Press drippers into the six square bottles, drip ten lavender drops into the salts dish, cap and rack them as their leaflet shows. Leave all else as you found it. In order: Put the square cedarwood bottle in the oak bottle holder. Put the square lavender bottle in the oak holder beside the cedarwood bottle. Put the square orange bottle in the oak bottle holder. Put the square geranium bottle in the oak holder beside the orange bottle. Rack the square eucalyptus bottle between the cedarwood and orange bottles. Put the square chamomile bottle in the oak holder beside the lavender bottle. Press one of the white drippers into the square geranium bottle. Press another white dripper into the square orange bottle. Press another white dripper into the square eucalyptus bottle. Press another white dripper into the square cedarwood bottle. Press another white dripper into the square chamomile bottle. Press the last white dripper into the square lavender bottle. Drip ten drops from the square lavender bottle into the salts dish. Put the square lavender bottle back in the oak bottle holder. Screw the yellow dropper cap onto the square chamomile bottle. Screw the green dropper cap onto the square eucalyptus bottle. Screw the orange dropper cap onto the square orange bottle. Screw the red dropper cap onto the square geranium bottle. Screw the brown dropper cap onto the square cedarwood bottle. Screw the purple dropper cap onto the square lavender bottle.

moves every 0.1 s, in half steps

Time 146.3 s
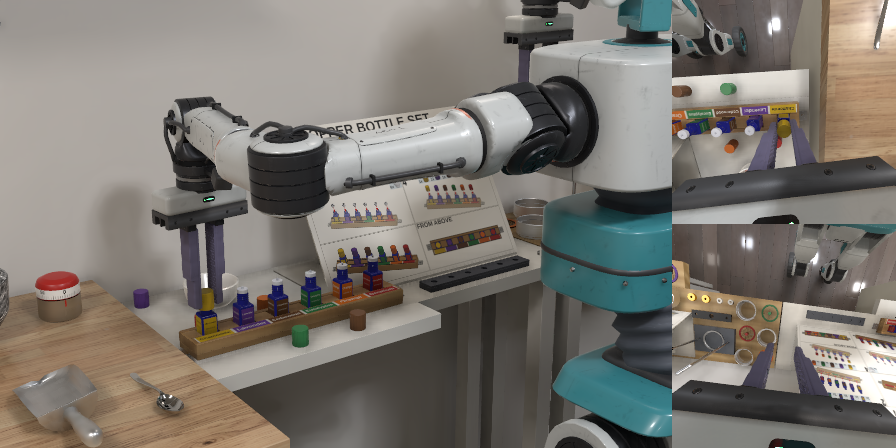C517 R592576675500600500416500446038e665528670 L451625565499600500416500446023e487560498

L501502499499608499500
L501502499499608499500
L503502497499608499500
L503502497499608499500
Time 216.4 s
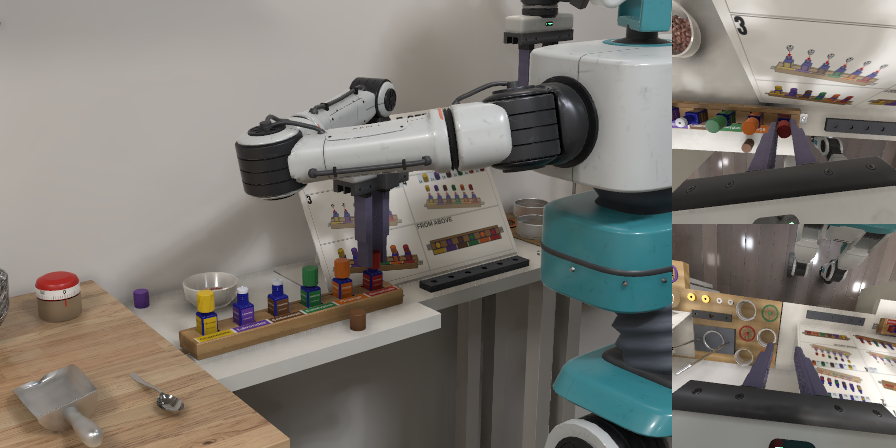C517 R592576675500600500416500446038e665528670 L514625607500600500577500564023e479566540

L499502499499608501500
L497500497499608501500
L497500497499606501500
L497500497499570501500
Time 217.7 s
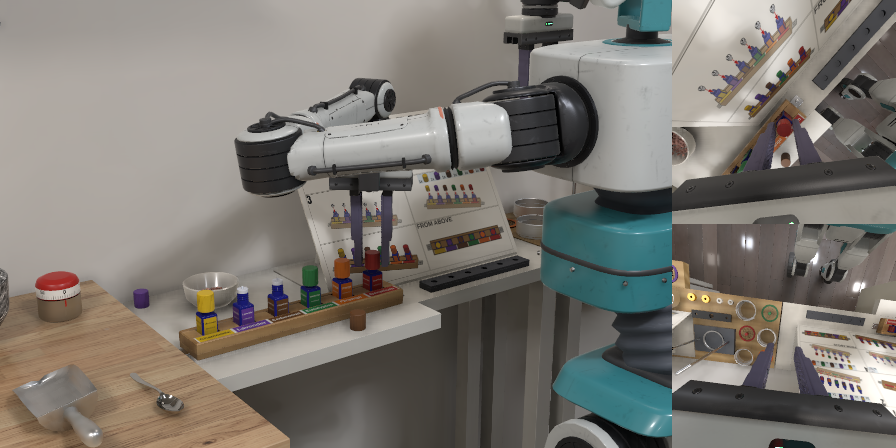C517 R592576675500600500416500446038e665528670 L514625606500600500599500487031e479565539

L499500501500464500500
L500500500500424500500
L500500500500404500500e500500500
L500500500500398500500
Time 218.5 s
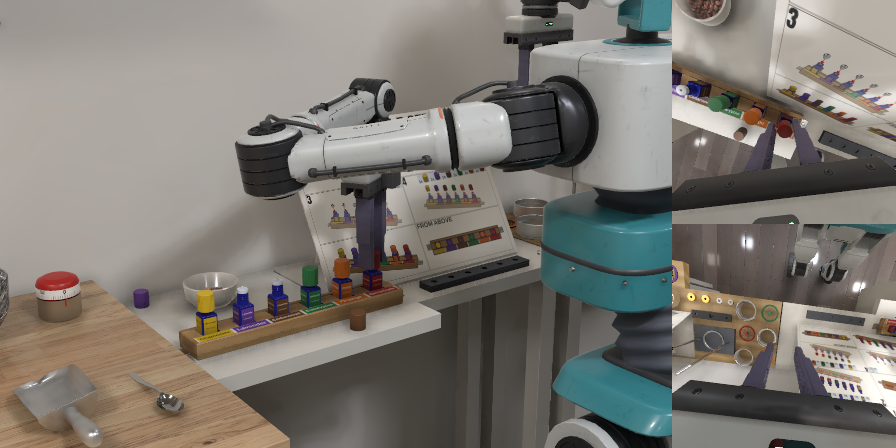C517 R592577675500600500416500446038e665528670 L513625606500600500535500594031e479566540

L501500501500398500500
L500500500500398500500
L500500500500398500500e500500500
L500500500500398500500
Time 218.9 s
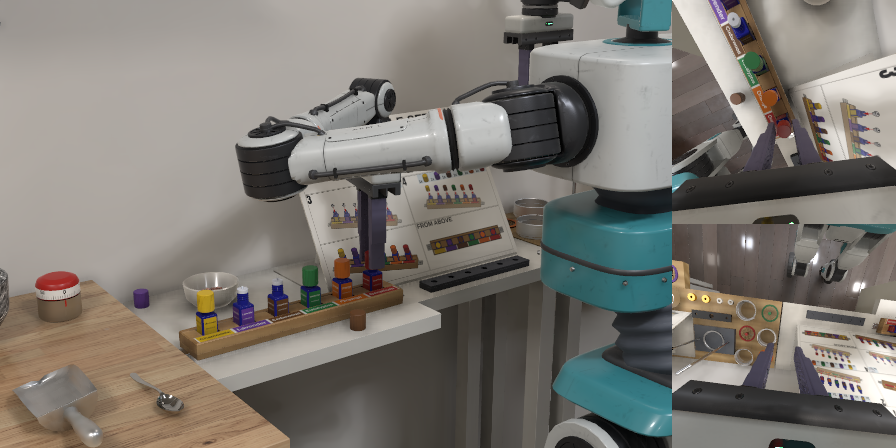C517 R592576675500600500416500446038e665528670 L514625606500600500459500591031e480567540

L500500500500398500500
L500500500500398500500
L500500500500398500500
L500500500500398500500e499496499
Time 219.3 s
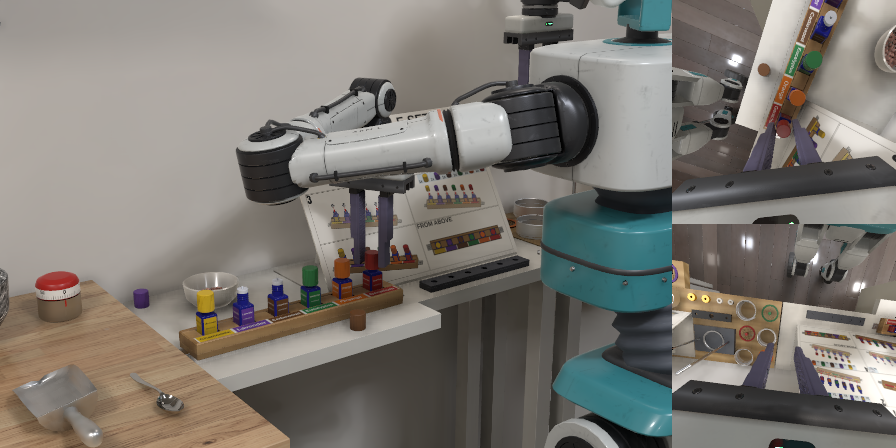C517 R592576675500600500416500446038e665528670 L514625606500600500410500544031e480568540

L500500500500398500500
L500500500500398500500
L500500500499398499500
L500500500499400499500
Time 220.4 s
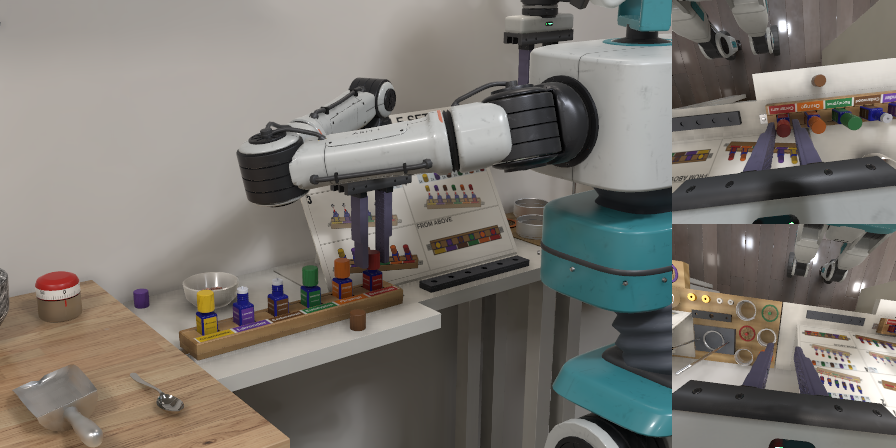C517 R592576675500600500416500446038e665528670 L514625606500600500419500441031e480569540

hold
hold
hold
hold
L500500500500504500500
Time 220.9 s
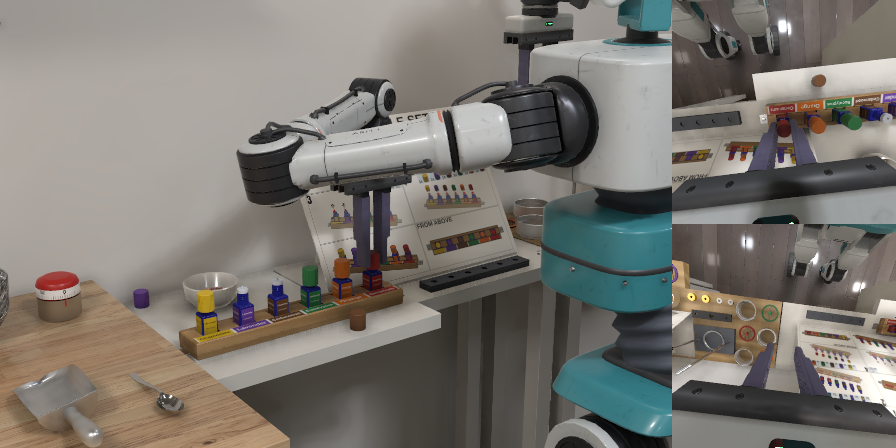C517 R592576675500600500416500446038e665528670 L514625606500600499419500441023e480569540

L500500500500534500500
L500500500500572500500
L500500500500592500500
L500500500500598500500e497488497
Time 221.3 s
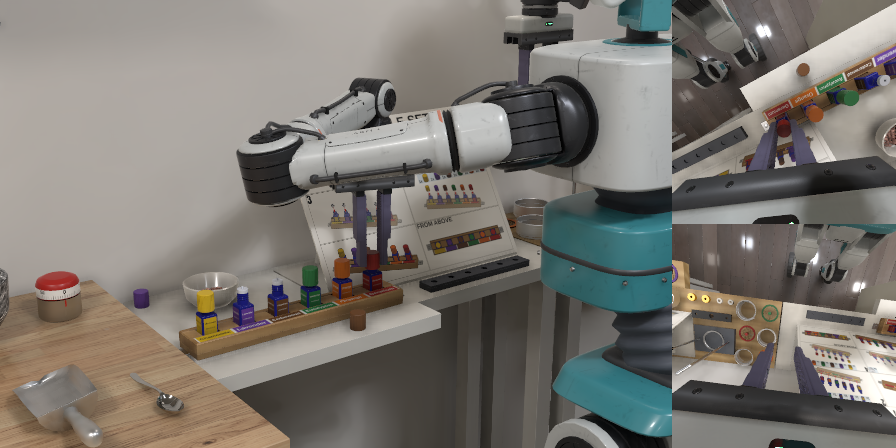C517 R592576675500600500416500446038e665528670 L514625606500600500403500474023e480569540

L499500499500598500500
L499500499500598500500
L500502497500598500500
L500502497499598501500
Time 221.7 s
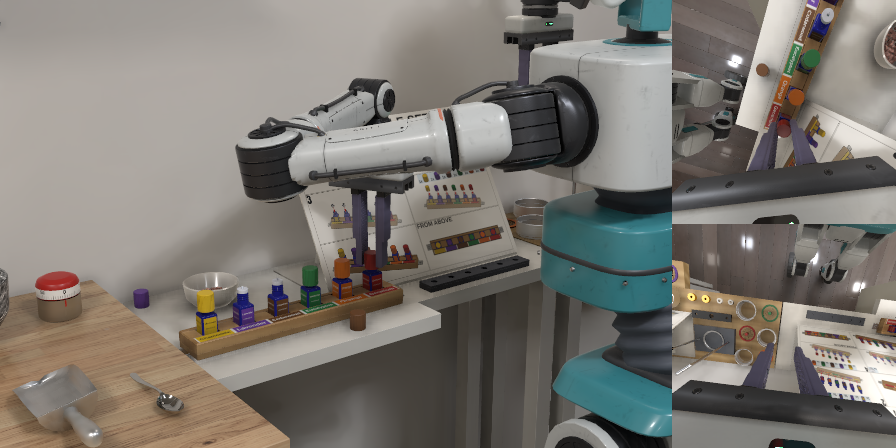C517 R592577675500600500416500446038e665528670 L514625606501600500412500547023e480567539

L500500497499598501500
L499500499499598501500
L499500499499598501500
L499502499499596501500
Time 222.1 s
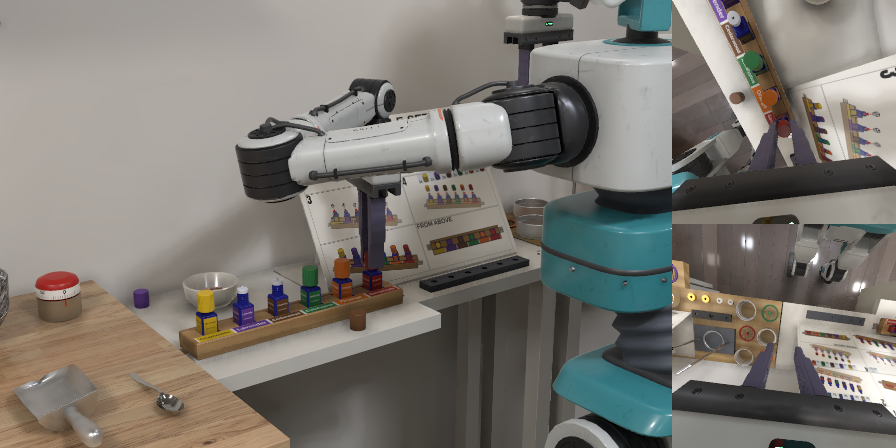C517 R592576675500600500416500446038e665528670 L514625606500600501476500597023e480567540

L499502499499596501500e499490501
L499500499499598501500
L499500499499598501500
L499500499499598501500
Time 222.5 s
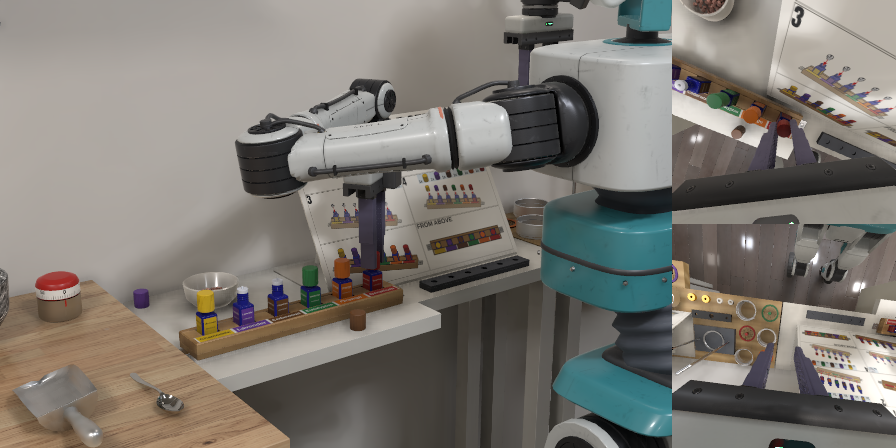C517 R592576675500600500416500446038e665528670 L514625606500600500548500588023e479566540

L499500499499598501500
L499500499500596500500
L496502499500584500500
L497502497499570501500
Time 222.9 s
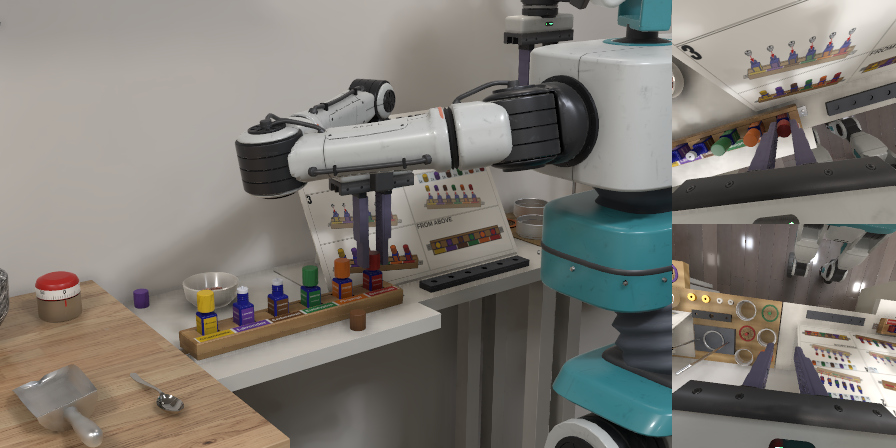C517 R592576675500600500416500446038e665528670 L514625607501600500593499536023e479566539

L497502497500554503500
L499502499499540501500
L499502499499526501500
hold
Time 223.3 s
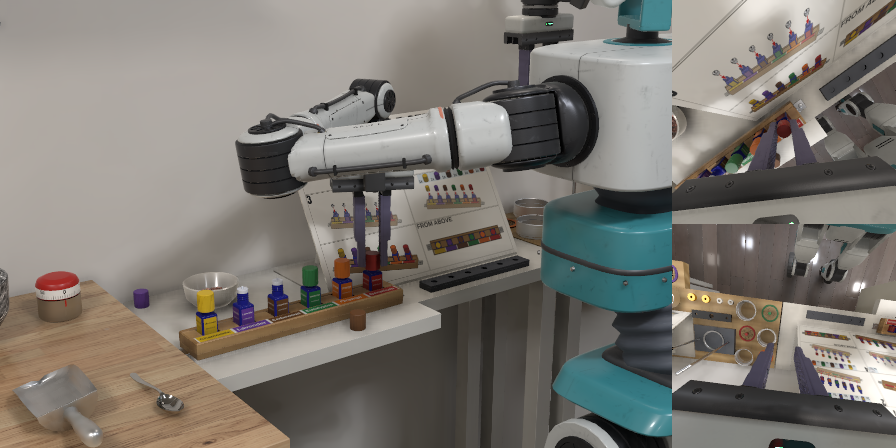C517 R592576675500600500416500446038e665528670 L514625607501600500600499509023e479566540

hold
L499502499500504500515
hold
L499502499499502501500
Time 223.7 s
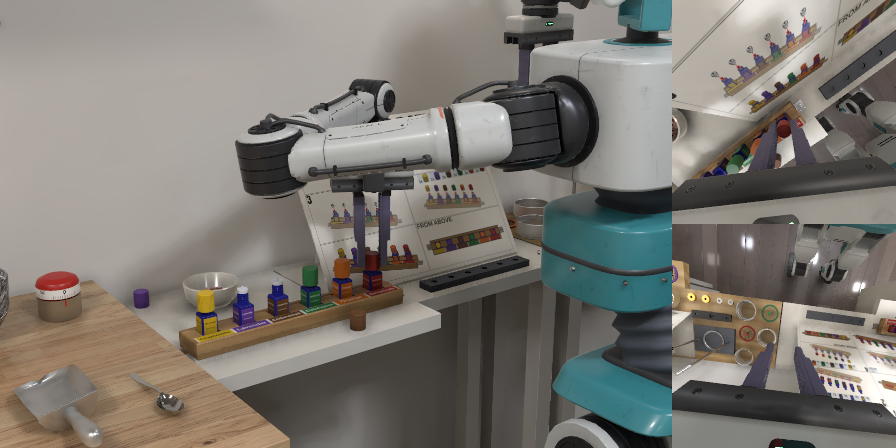C517 R592576675500600500416500446038e665528670 L514625607501600501600499506029e479566540

hold
L500498500500500500500
L501488499500482500500e497488497
L501474499500458500500
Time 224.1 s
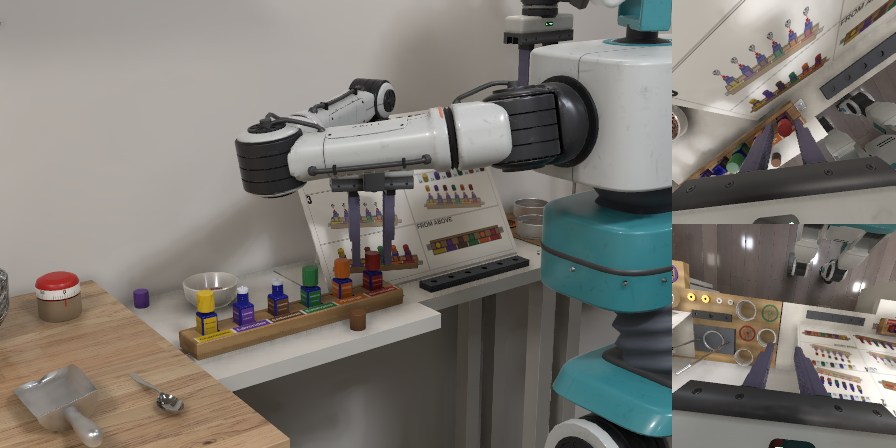C517 R592577675500600500416500446038e665528670 L514625606500600500599500512038e479565540

L500458500500434500500
L499448499500414500500
L497454489500404500500
L496464479500402500500
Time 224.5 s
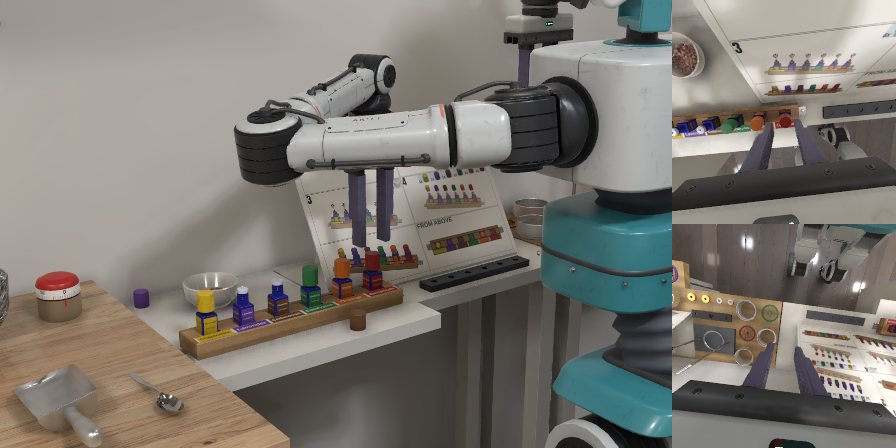C517 R592576675500600500416500446038e665528670 L513615605500600500575500566038e479561540

L490478465499402499500
L487490453499402499500e497486446
L487498445500402500500
L487500445499402501500
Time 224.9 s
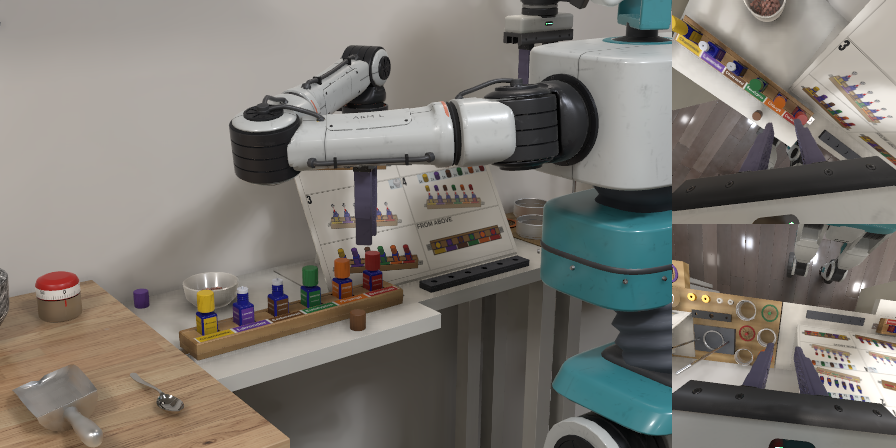C517 R592576675500600500416500446038e665527670 L511612597500600500519499598038e479559529

L487506448499402499500
L488512455499402499500
L491520461499402499500
L491526466500402500500
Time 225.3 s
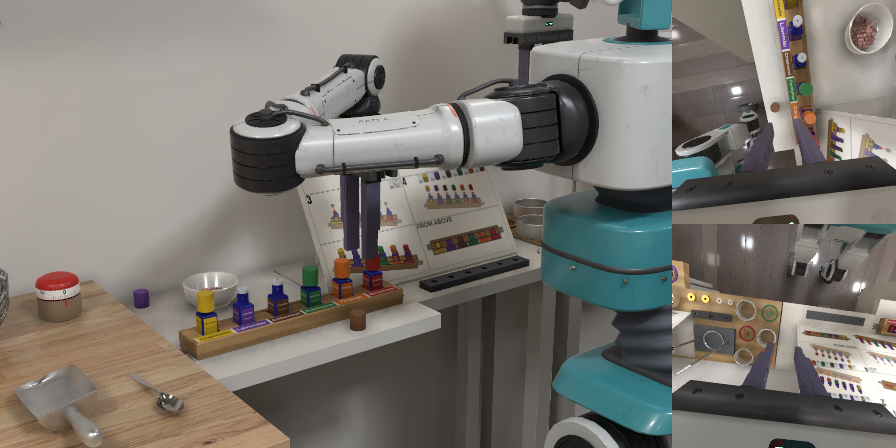C517 R592576675500600500416500446038e665527670 L508614585500600500439500579038e480559516

L493532473499402501500
L496536479499402499500
L497542486499402499500
L497548489500404500500
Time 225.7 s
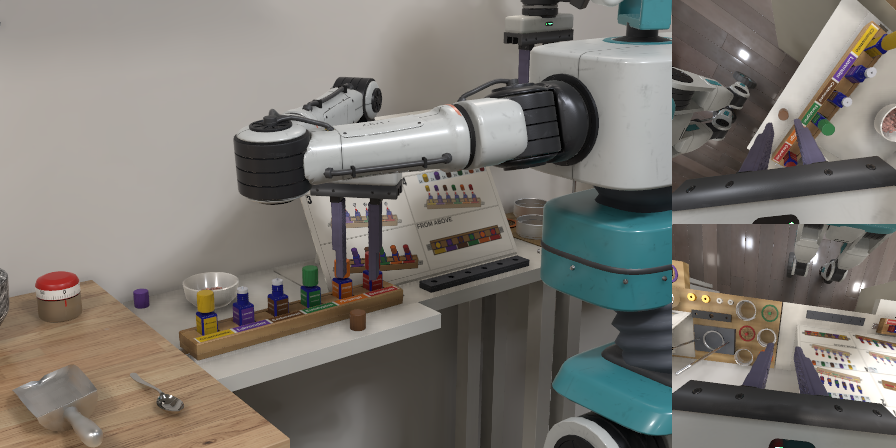C517 R592576675500600500416500446038e665527670 L507621581500600500403500525038e482560510

L499544493500418500500
L500534497500438500500
L499518501500466500500
L499506501500488500500
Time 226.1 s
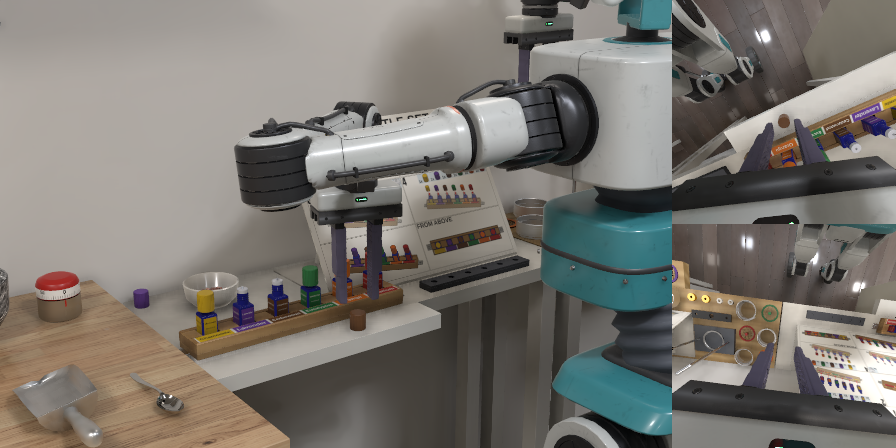C517 R592576675500600500416500446038e665527670 L507630579500600500404500471038e482561509

hold
hold
hold
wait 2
L501520499
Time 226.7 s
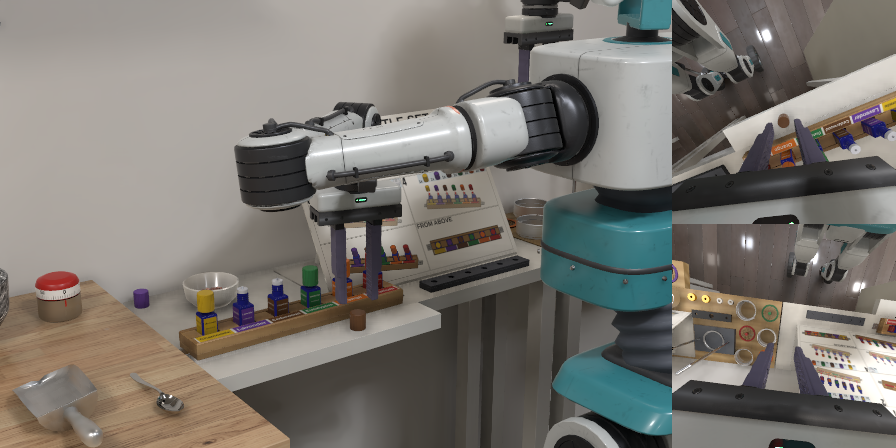C517 R592576675500600500416500446038e665527670 L507630580500600500405500469038e482561509

L503540500
L503546500e499506504
L500538500e499500504
L500520500501500501500e500502500
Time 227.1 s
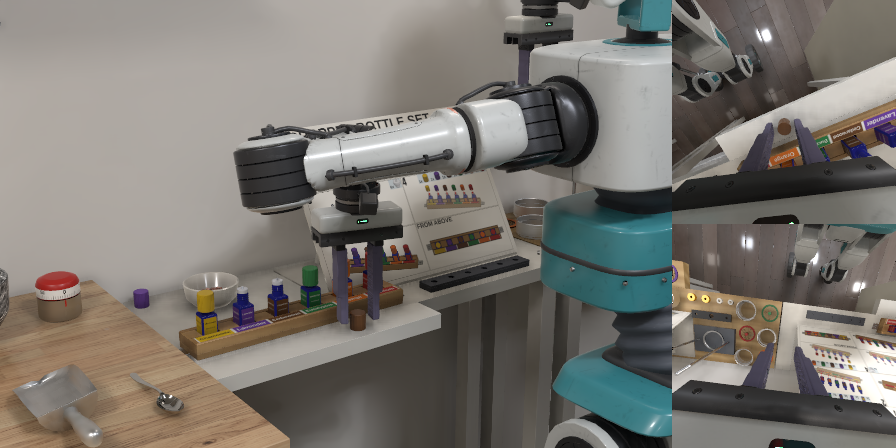C517 R592577675500600500416500446038e665528670 L507639580500600500405500469038e482563509

L500506500
hold
hold
L500500500500500500461
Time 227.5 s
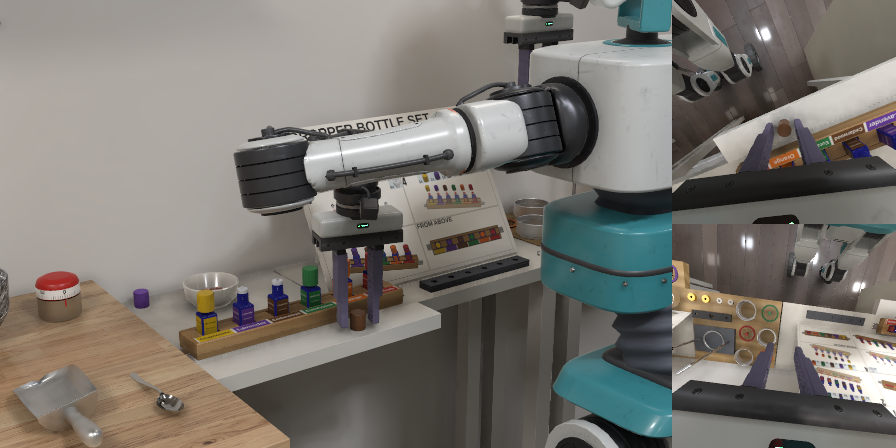C517 R592576675500600500416500446038e665528670 L507639580500600500405500469038e482563509

hold
hold
hold
hold
hold
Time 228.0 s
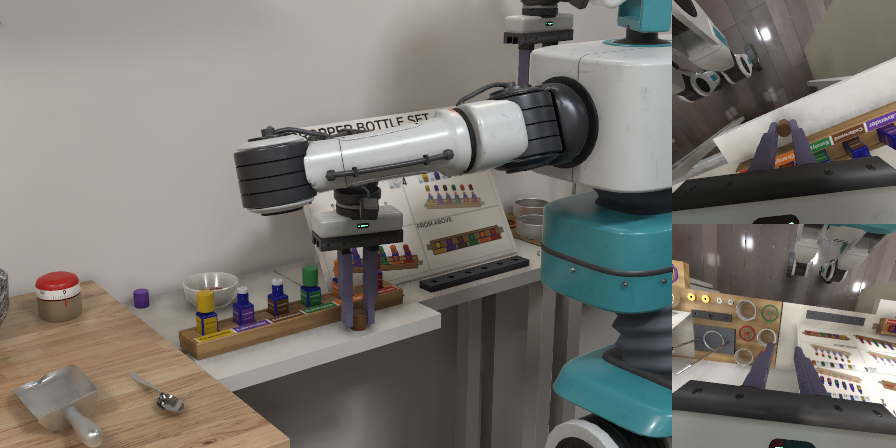C517 R592576675500600500416500446038e665528670 L507639580500600500405500469023e482563509

L500478500
L500452500500498500500
L496428501500488500500
L487414502499472499500
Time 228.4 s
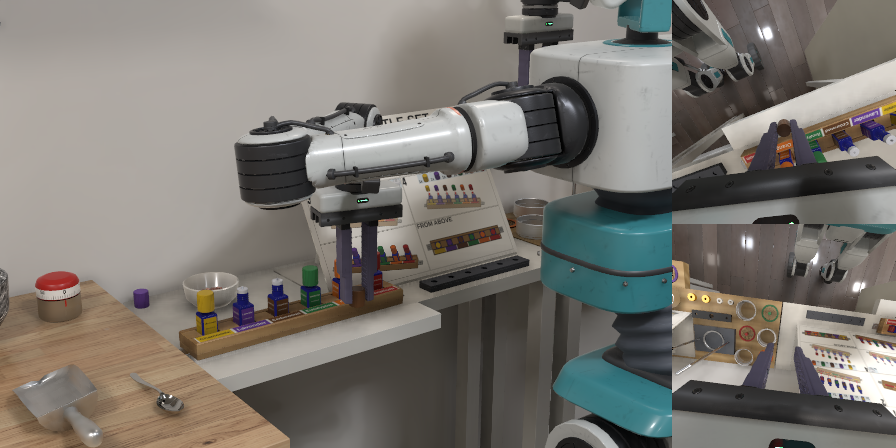C517 R592576675500600500416500446038e665528670 L506627580500600501407500462023e482561508

L475422500499444499500
L465442502500418500500
L460462503500408500500
L459478505500408500500
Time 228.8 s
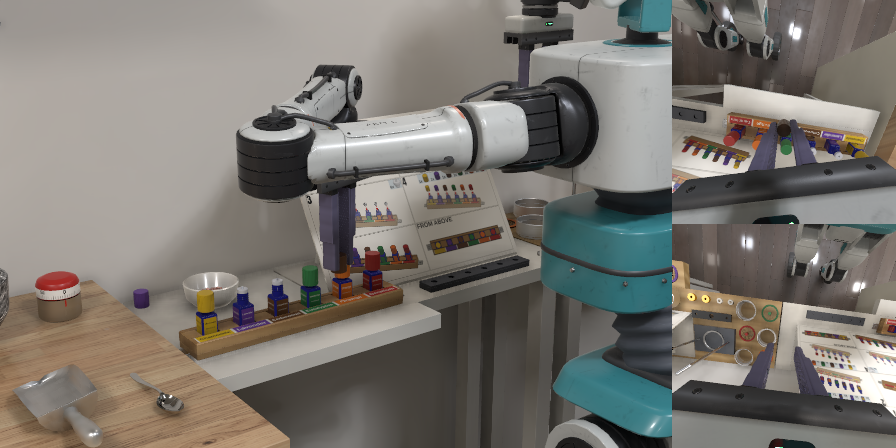C517 R592576675500600500416500446038e665528670 L500616580500600500438500421023e482558507

L458488503500406500500
L458494503500406500500
L459498502500406500500
L460500503500406500500e499494499
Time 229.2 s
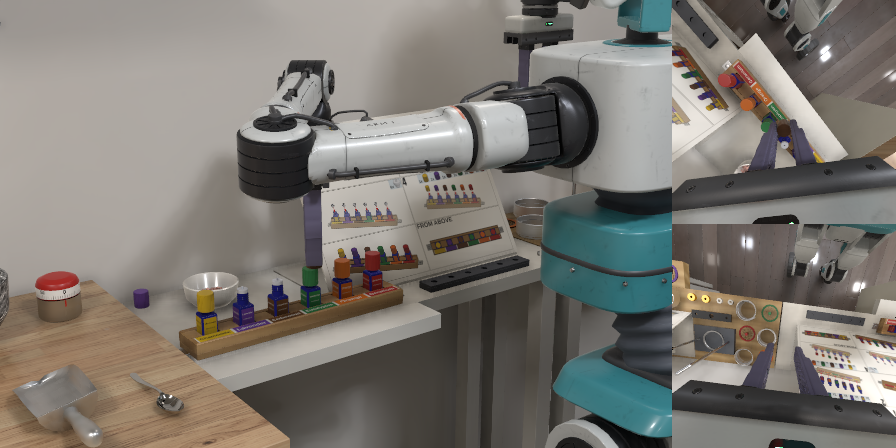C517 R592576675500600500416500446038e665528670 L490615581501600500515500401023e483558507

L460502503501408501500e501492499
L458502503501408501500
L459504502500406500500
L460506503500410500500
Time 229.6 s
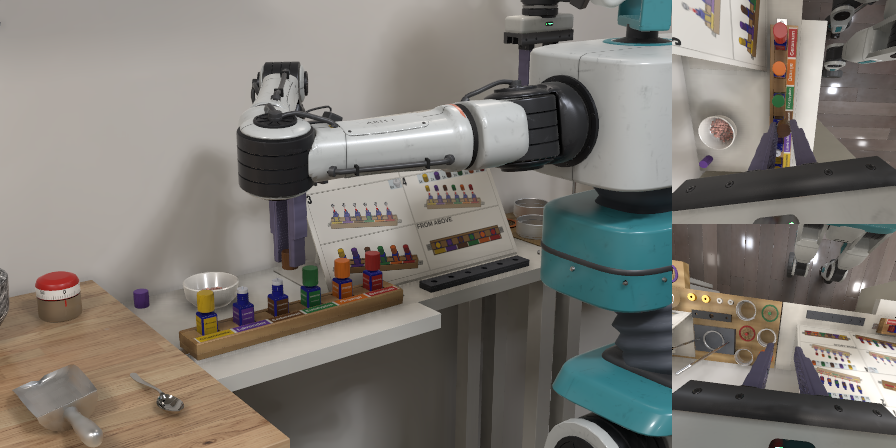C517 R592576675500600500416500446038e665528670 L482615581501600500570500428023e483557507

L469512503500428503500
L479514502500448503500
L489510500500472500500
hold
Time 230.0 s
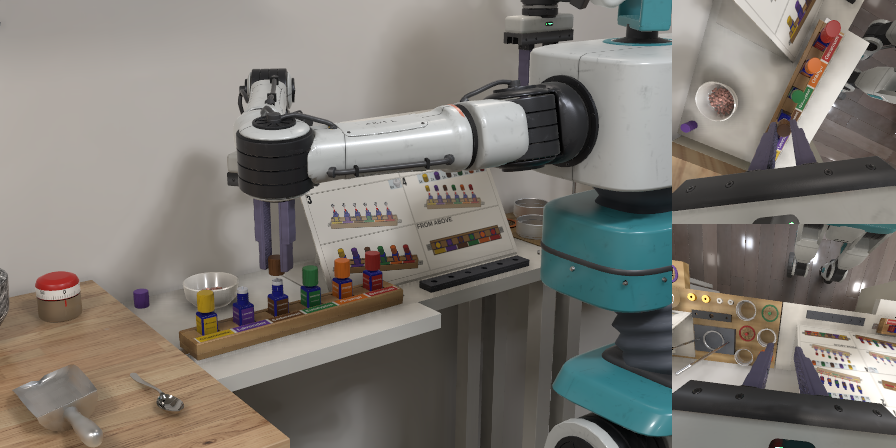C517 R592576675500600500416500446038e665528670 L476618582500600500593500463023e483558507

L500500500
hold
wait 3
L500514500
L500526500
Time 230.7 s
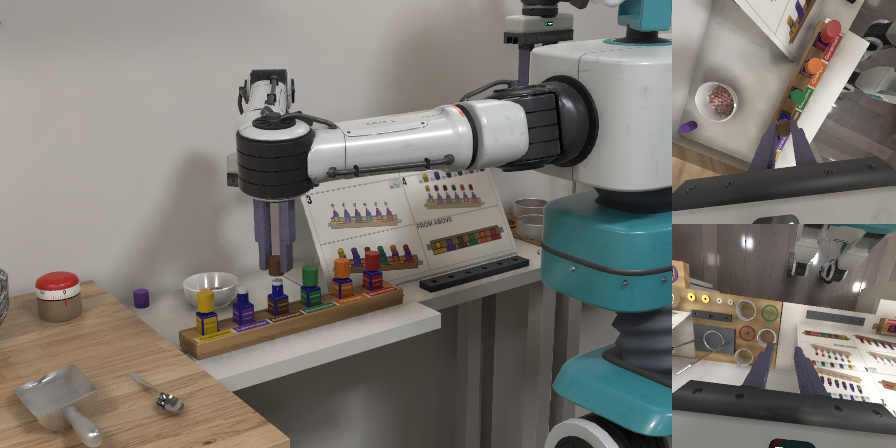C517 R592576675500600500416500446038e665528670 L476618582500600500593500462023e483558507

L499530499
L499524499
L500514500
hold
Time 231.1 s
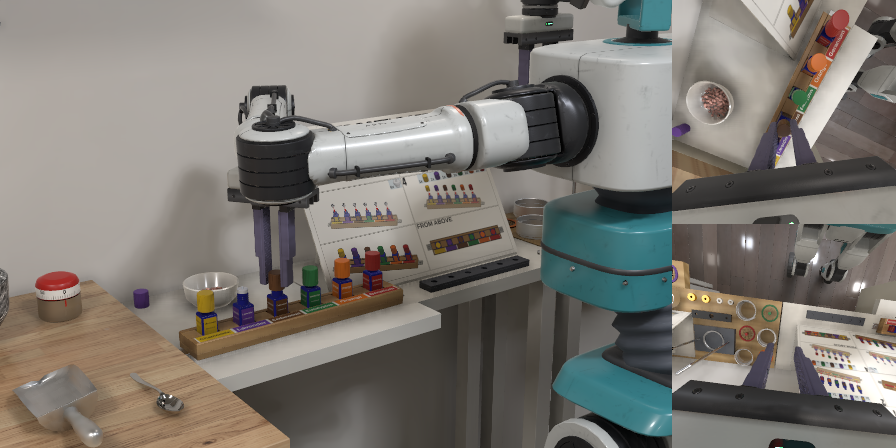C517 R592576675500600500416500446038e665528670 L476623581500600500593500462023e483559507

hold
L500504500501542501500
L500504500501586501500
L500504500500602500500
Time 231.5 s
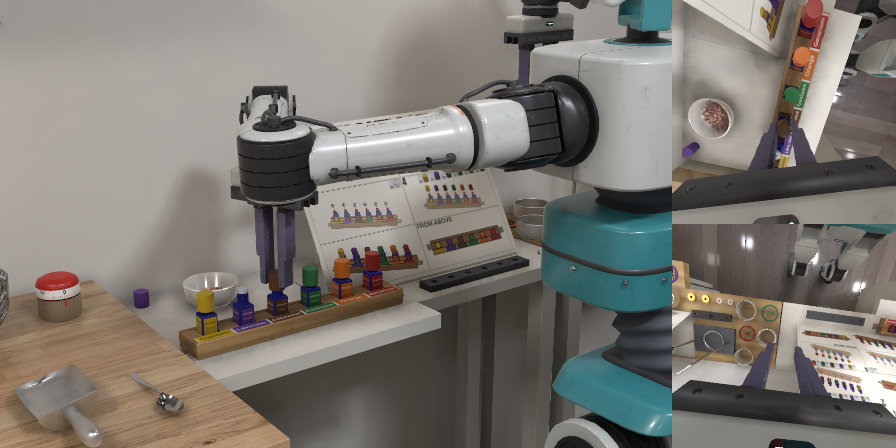C517 R592576675500600500416500446038e665528670 L476623581499600500576501436023e483559506

L500504500500604500500
L500504500500604500500
L501504501500604500500
L501504501499604501500e497494503
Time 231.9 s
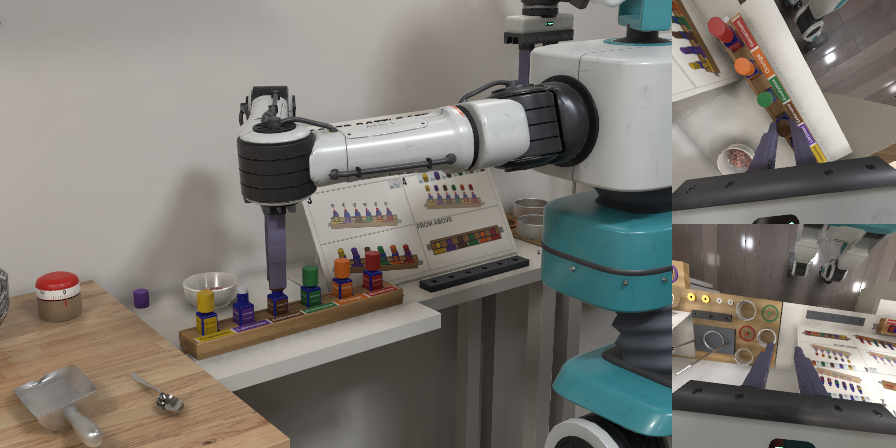C517 R592576675500600500416500446038e665528670 L476624582500600501509501400023e483559506

L500504500499604501500
L500504500499604499500
L500504500499604499500
L500504500500604500500
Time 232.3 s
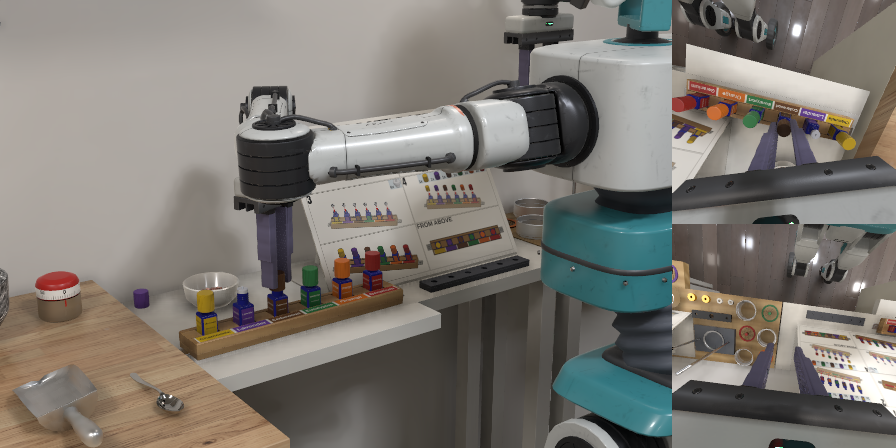C517 R592576675500600500416500446038e665528670 L476624582500600500436500423023e483559507

L501504499500604500500
L500504500500604500500
L500504500499604501500
L500504500499602501500
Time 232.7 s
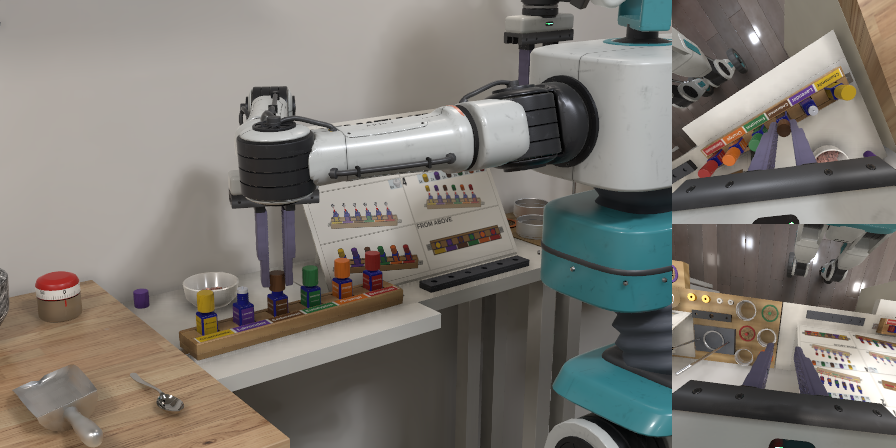C517 R592576675500600500416500446038e665528670 L476624582500600500400500491023e483559507

L500504500500602500500
L499504499500604500500
L499504499499604501500e499494499
L500504500499604501500
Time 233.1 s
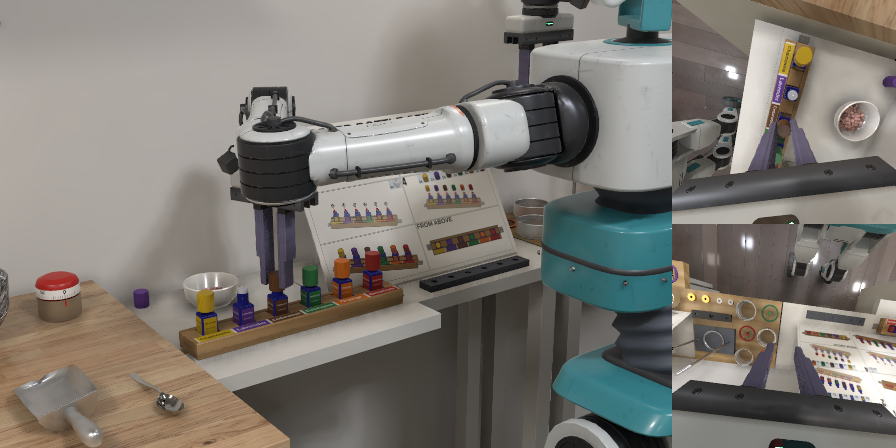C517 R592576675500600500416500446038e665528670 L477624582500600500422500563023e483559507

L499504499499604501500
L499504499500604500500
L499504499500604500500
L499504499499604501500
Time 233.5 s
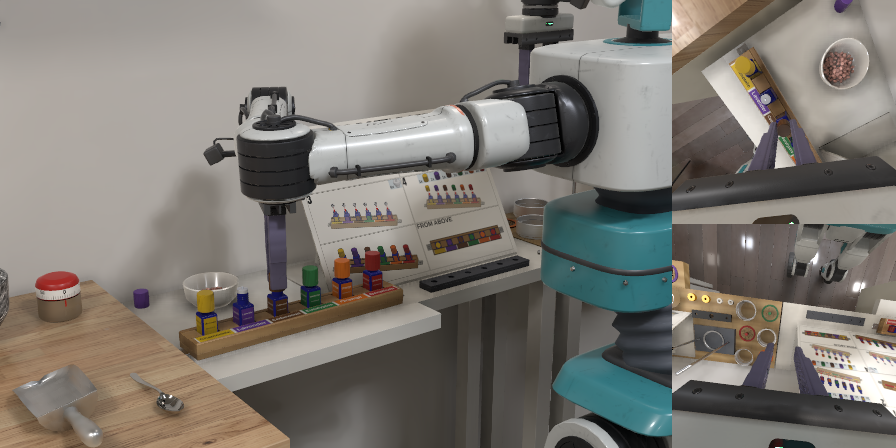C517 R592576675500600500416500446038e665528670 L477624582500600500490500599023e483559507

L500504500499604501500
L500504500499604501500
L499504499500604500500
L499504499500602500500
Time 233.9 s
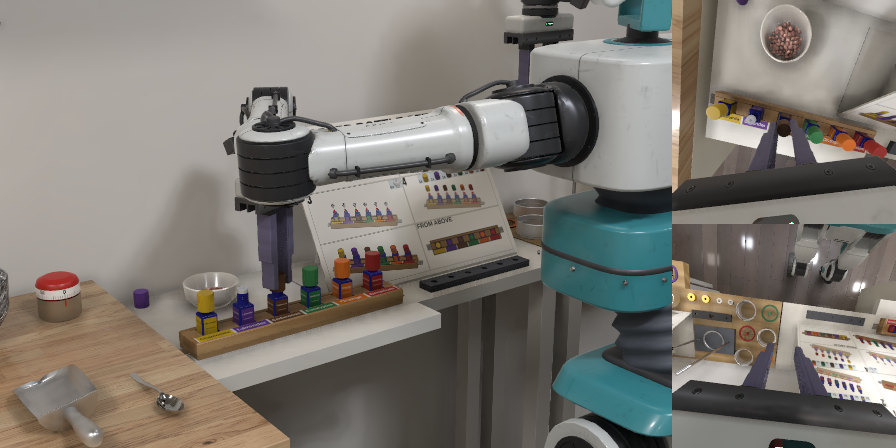C517 R592576675500600500416500446038e665528670 L477624582500600500563500577023e483559507

L500504500500596500500
L500504500500560500500
L500504500500522500500
hold
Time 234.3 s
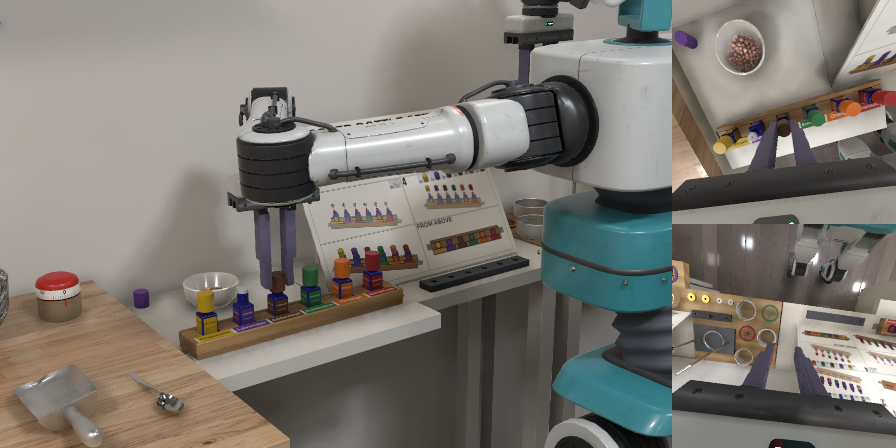C517 R592576675500600500416500446038e665528670 L477624582500600500591500542023e483559507

hold
L500500500
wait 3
L500500500500500500510
L500500500500500500508
hold
hold
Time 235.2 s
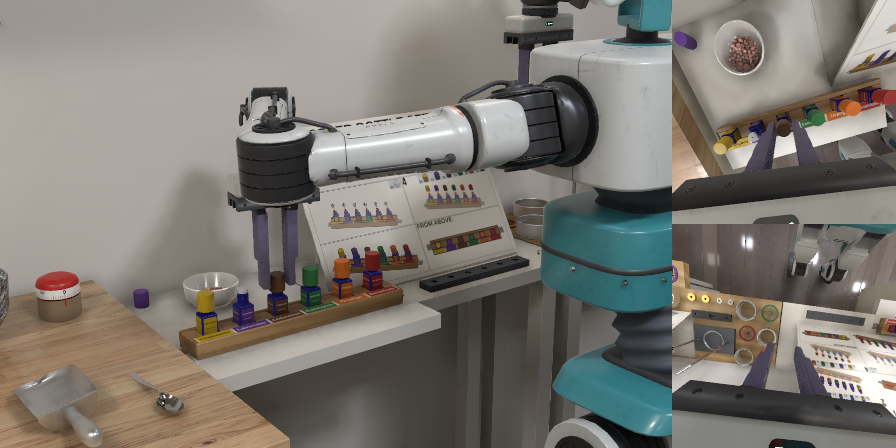C517 R592576675500600500416500446038e665528670 L477624581500600500591500541033e483559507

hold
hold
L500500500500496500500
L500502500500462500500
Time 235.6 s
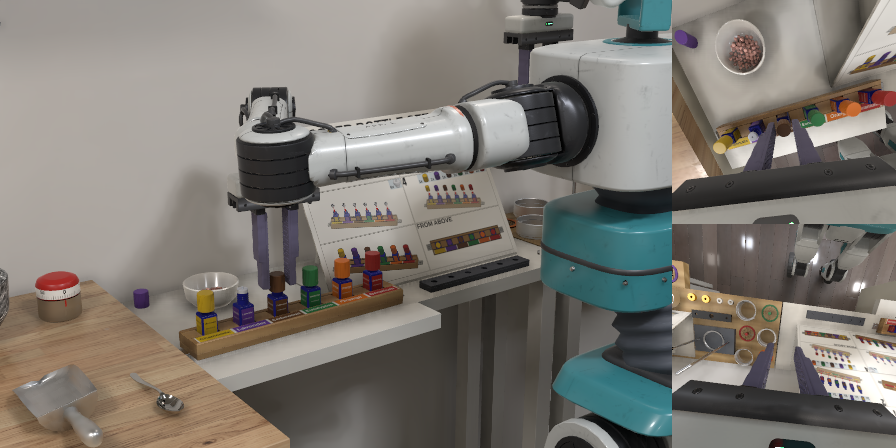C517 R592576675500600500416500446038e665528670 L477624581500600500589500546031e483559507

L499504501500420500500
L499502501500398500500
L500500500500394500500
L500500500500394500500
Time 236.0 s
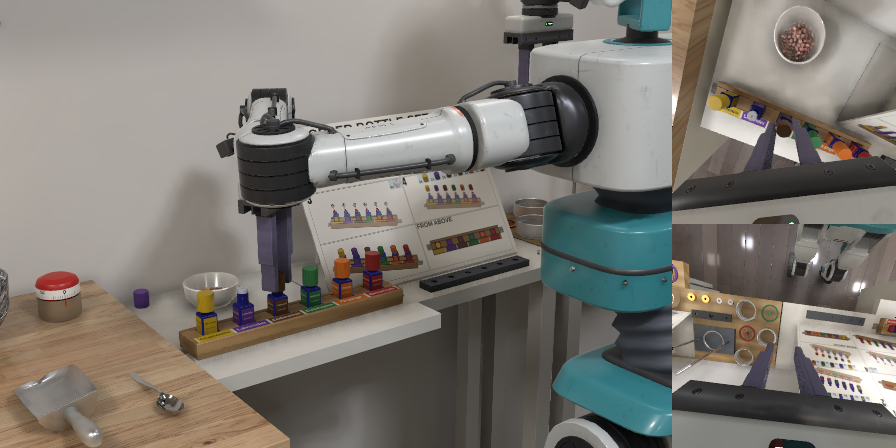C517 R592576675500600500416500446038e665528670 L476624582500600500533500594031e483560507

L500500500500392500500
L500500500500392500500
L500500500500392500500
L500500500500392500500
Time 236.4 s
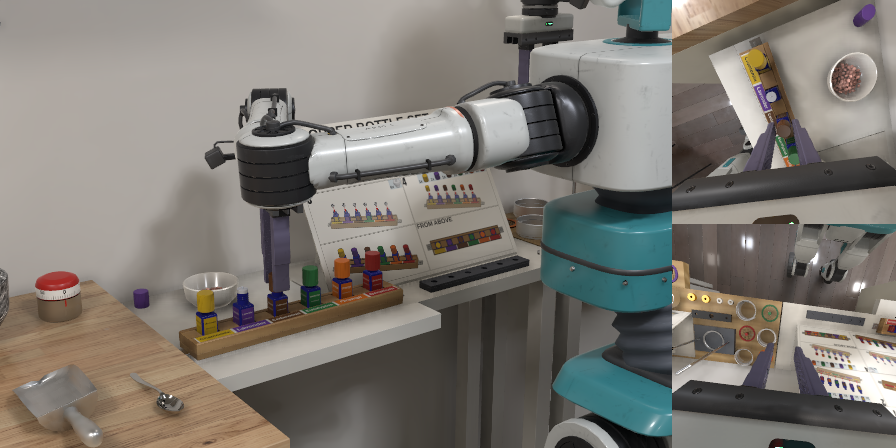C517 R592576675500600500416500446038e665528670 L476624582500600500462500593031e483560507

L500500500500392500500
L500500500500392500500e499494501
L501500499500394500500
L500500500500394500500
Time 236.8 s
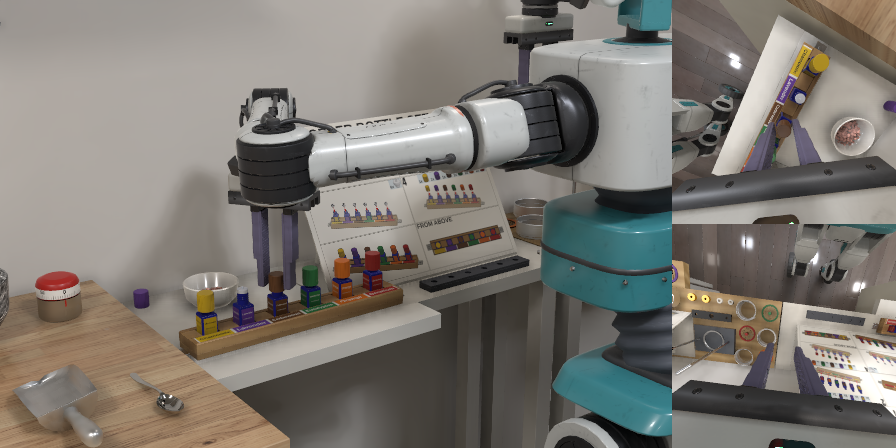C517 R592576675500600500416500446038e665528670 L476624582500600500407500536031e483560507

L500502500500392500500
L500500500500392500500
L500500500500392500500
L500500500501392499500
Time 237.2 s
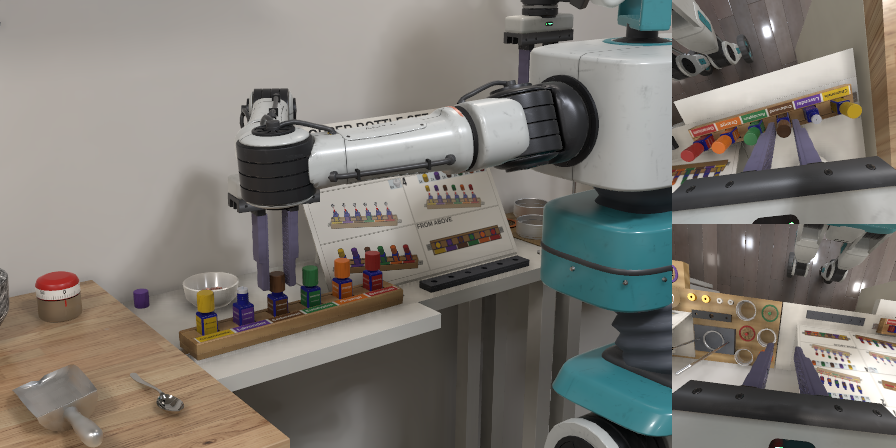C517 R592576675500600500416500446038e665528670 L476625582499600500415499447031e483560507

L500500500501396499500
L500500500500430500500
L500500500500472500500
hold
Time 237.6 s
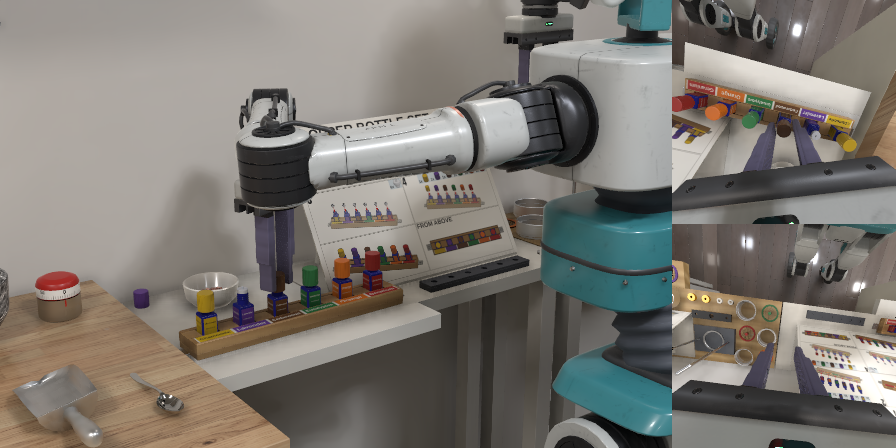C517 R592576675500600500416500446038e665528670 L476624582500600500445500417031e483560507

hold
L500500500500500500469
hold
hold
hold
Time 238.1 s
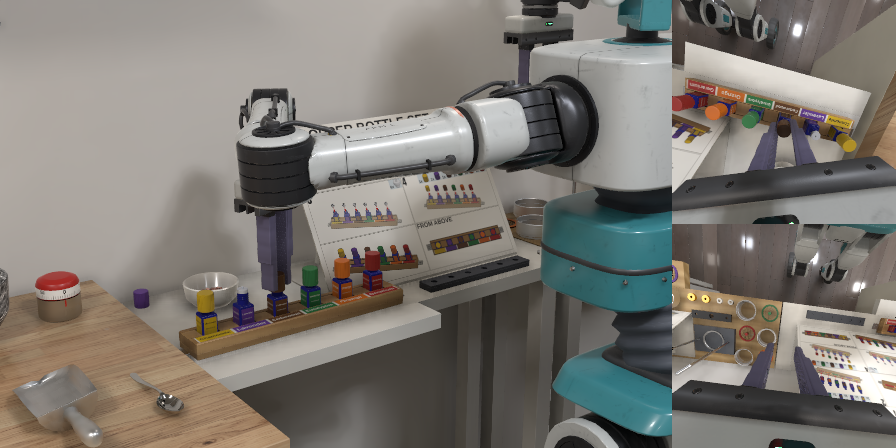C517 R592576675500600500416500446038e665528670 L476624582500600500445500417023e483560507

L500500500500518500500
L500500500500560500500
L500500500500594500500e499494501
L500500500500606500500
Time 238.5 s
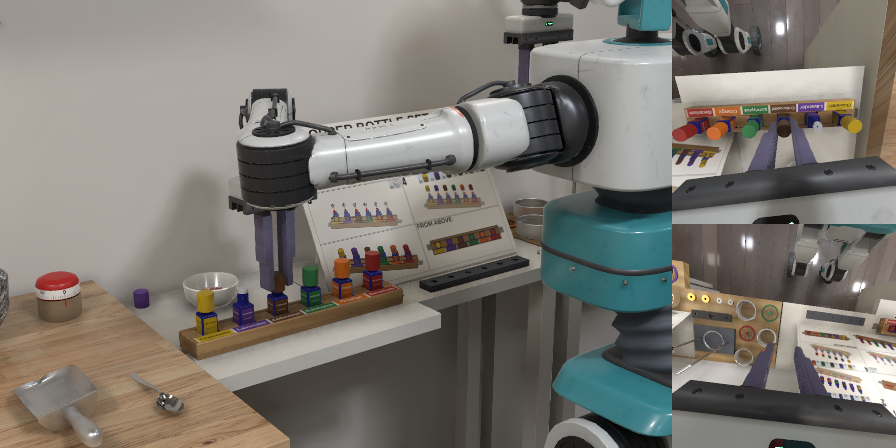C517 R592577675500600500416500446038e665528670 L476624582500600500416500445023e483560507

L500500500499608501500
L500500500499608501500
L500500500500608500500
L500500500500608500500
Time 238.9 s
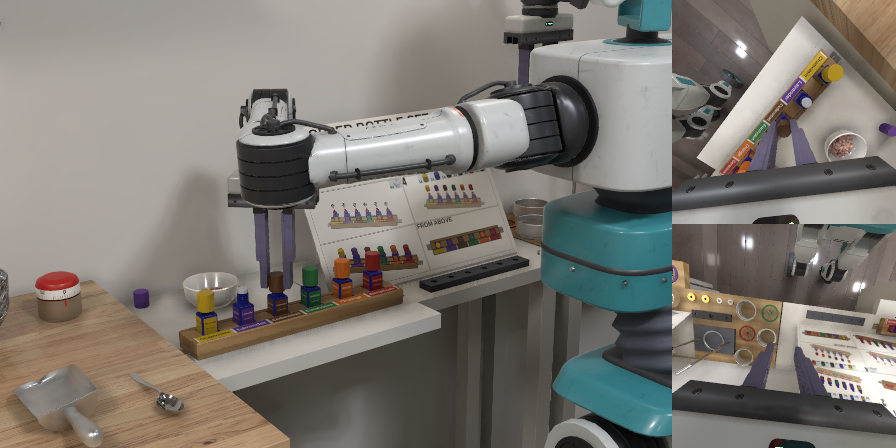C517 R592576675500600500416500446038e665528670 L476625582500600500403500524023e483560507

L500500500499608501500
L500500500499608501500
L500500500500608500500
L499502499500608500500
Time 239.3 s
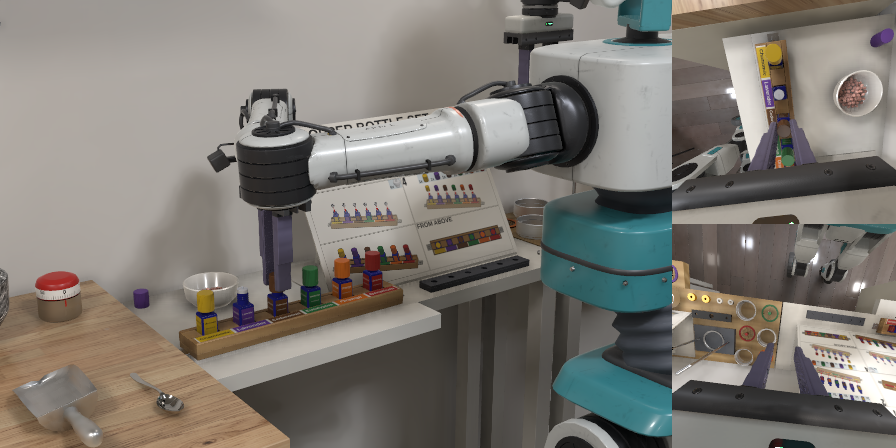C517 R592576675500600500416500446038e665528670 L477625582500600500452500588023e483560507

L499502499500608500500e499492501
L500500500499606501500
L500500500499606501500
L499502499500608500500
